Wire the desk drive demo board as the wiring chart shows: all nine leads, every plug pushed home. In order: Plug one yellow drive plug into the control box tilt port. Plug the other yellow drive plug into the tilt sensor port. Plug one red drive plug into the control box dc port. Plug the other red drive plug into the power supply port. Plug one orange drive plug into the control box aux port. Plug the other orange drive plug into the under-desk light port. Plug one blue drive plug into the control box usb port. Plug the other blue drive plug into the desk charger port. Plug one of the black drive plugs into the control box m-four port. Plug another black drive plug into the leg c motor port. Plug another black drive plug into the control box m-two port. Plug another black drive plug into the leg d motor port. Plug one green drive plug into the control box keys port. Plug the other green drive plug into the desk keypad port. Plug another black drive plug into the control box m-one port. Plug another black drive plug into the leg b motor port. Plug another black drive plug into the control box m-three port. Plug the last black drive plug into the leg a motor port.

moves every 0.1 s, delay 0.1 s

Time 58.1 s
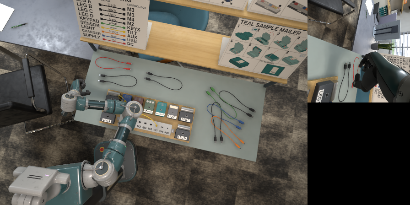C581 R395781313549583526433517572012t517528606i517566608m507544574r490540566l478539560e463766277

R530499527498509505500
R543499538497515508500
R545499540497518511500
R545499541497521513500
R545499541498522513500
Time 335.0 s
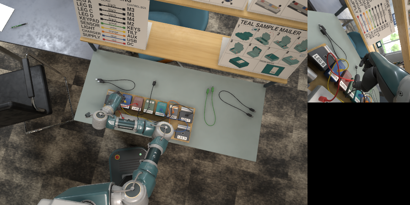C581 R443781294540591508505489599016t517525606i517569608m507543574r490540566l479539559e505756247

B508534500
B506525500
B503516500
hold
hold
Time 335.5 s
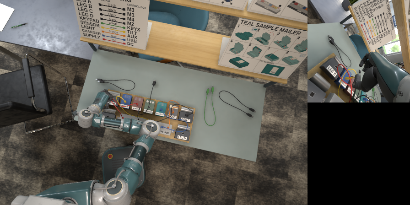C581 R429781296540591508505489599016t517525606i517569608m507543574r490540566l479539559e488756249

hold
hold
hold
hold
hold
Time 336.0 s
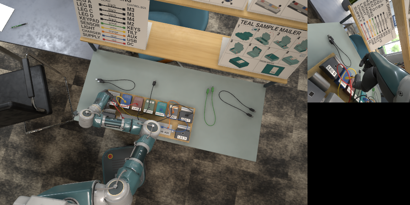C581 R429781296540591508505489599016t517525606i517569608m507543574r490540566l479539559e488756249

hold
R503499500500501500500
R517499508501507503500
R534500517503515506500
R547500523505522509500
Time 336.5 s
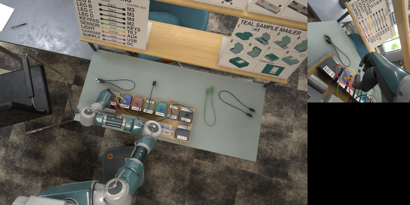C581 R434781298538592507512488599016t517525606i517569608m507543574r490540566l479539559e489756249

R551500524507527510500e523498488
R549499523508529510500e517498491
R544499521509530509500e511500492
R542499520511530508500e506502493
R540499519512530507500e503502495
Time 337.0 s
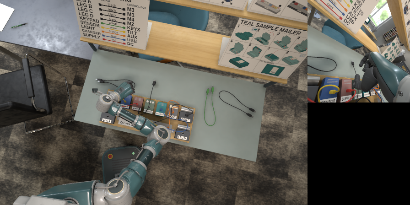C581 R459781311523597504560482578016t517525606i517569608m507543574r490540566l479539559e499755243

R540500518513530505500e501503498
R540500518513530503500e498502500
R540503518514530502500e494503502
R539509518514530501500e491503503
R535524516513530499500
